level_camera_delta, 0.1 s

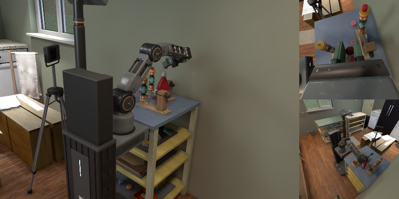R 134 324 1634, -62 52 59, 69 1 73, 24. Base. Camera 1527, 2 35 94, 100 -6 0

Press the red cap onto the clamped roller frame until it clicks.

R450495478501487501482 B500500500
